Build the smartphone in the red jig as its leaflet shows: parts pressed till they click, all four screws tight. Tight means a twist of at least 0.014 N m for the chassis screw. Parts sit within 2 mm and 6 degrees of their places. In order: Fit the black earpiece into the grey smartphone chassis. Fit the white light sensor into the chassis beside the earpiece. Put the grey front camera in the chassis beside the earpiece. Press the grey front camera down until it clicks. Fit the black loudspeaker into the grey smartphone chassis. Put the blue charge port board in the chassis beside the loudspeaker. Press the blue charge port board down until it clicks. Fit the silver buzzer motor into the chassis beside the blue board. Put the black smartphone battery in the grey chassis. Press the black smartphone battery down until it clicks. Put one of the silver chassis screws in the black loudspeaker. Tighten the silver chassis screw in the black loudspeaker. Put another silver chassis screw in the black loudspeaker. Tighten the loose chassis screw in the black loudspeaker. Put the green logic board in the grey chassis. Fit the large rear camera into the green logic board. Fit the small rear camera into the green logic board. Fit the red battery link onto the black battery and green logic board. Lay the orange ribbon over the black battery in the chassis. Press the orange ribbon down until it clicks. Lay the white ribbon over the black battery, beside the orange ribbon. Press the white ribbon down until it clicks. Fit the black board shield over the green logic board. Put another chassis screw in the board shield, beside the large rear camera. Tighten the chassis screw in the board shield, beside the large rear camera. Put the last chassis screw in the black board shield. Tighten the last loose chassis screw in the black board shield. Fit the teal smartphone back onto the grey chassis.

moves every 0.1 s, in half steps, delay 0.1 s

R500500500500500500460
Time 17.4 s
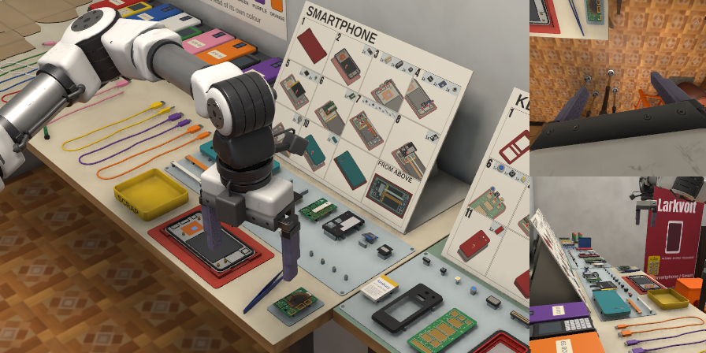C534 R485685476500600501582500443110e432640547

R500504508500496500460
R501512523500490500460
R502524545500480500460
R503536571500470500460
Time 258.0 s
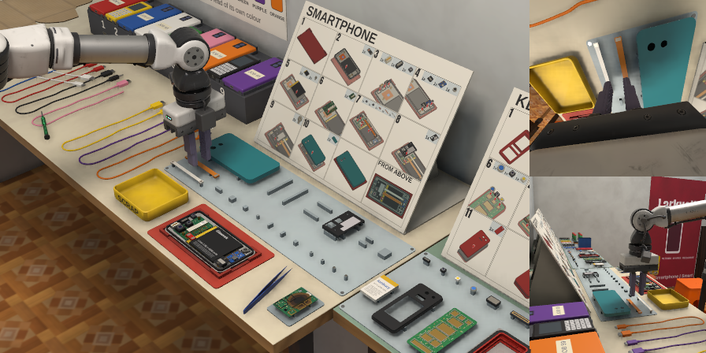C534 R457729608500600499576501564020e378652566

R502502521
hold
hold
hold
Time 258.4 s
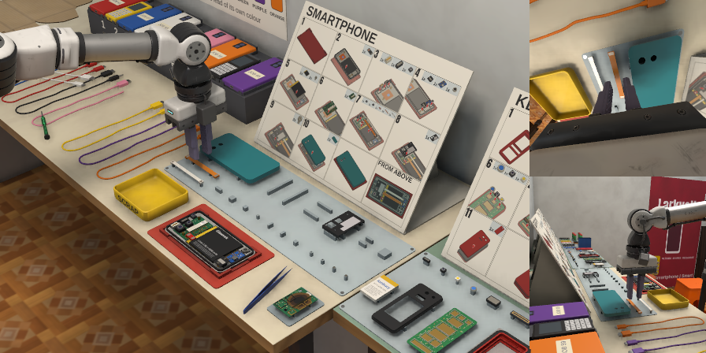C534 R457730612500600499577500564020e381654566

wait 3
R500510500
R500518500
R500524500
R500522500
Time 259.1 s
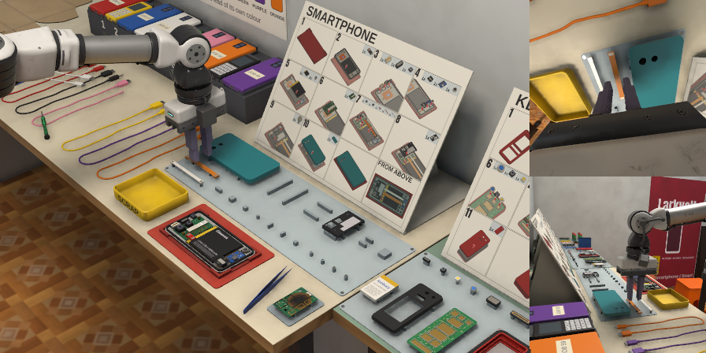C534 R457732612500600499577500564020e381656566

R499514499
hold
R500500500
hold
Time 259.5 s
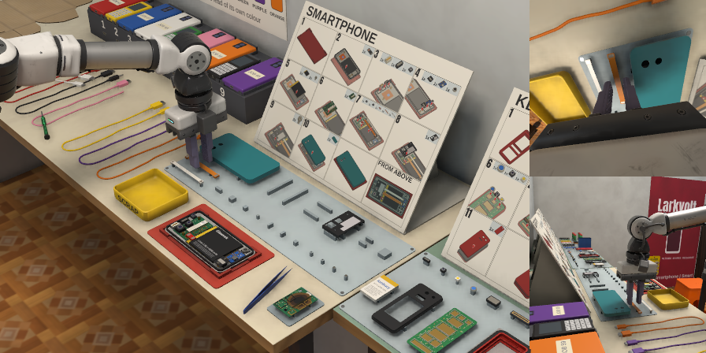C534 R457734611500600499577500564020e381657566

hold
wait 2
R500506500
R500512500
R500512500
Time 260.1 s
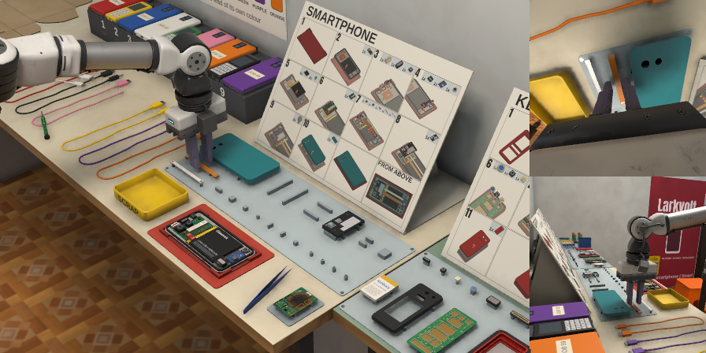C534 R457735612500600499577500564020e381657566

R500506500
R500502500
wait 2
R500500500501500501480
R500502500
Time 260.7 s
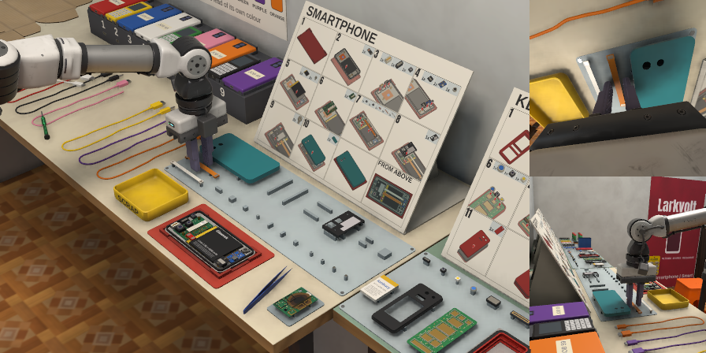C534 R457736612500600499577500564020e381658566

hold
hold
hold
hold
